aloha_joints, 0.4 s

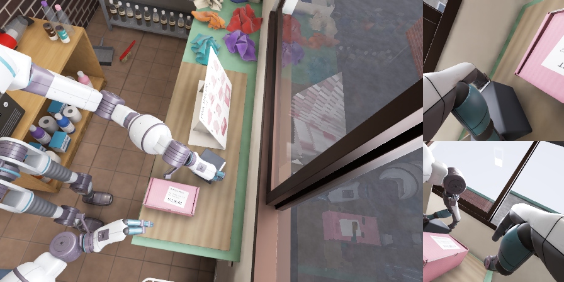R joints 36 60 -68 128 127 45 -78, 568 -123 983, 74 27 -62, 58 23 78, 23, tips 21 28 153, 22 88 155, 9 55 93. L joints 40 20 -31 96 3 -77 5, 766 175 892, 14 40 -91, -95 31 -1, 119, tips 19 15 150, 30 -131 153, 6 -123 155. Torso joints 551. Base. Camera 730 -200 1949, 3 44 -90, 98 16 11
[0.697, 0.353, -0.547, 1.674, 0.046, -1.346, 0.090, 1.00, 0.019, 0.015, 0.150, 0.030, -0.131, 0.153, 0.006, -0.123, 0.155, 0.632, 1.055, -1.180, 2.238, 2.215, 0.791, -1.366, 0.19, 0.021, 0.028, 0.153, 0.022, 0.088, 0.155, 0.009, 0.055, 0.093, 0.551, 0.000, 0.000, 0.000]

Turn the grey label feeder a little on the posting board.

[0.737, 0.248, -0.554, 1.585, -0.133, -1.469, 0.255, 0.87, 0.025, 0.008, 0.152, 0.028, -0.119, 0.156, 0.006, -0.123, 0.155, 0.632, 1.056, -1.178, 2.236, 2.213, 0.788, -1.360, 0.19, 0.021, 0.029, 0.153, 0.022, 0.088, 0.155, 0.009, 0.055, 0.093, 0.550, 0.000, 0.000, 0.000]
